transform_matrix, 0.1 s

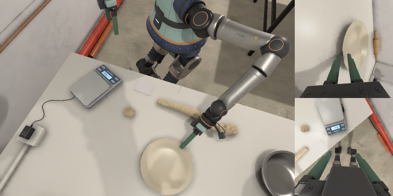R 407 57 272, 0 0 -100, 0 -100 0, 80. L 321 626 36, 69 23 -69, 65 22 72, 22. Camera 569 679 835, -23 -38 -90, -90 44 4
right matrix: 1.000 0.000 0.000 0.407 0.000 -1.000 0.000 0.057 0.000 0.000 -1.000 0.272; gripper: 0.080
left matrix: -0.314 0.654 0.688 0.321 0.949 0.217 0.227 0.626 -0.001 0.724 -0.689 0.036; gripper: 0.022

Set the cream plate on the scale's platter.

left matrix: -0.315 0.654 0.688 0.329 0.949 0.217 0.229 0.629 0.000 0.725 -0.689 0.027
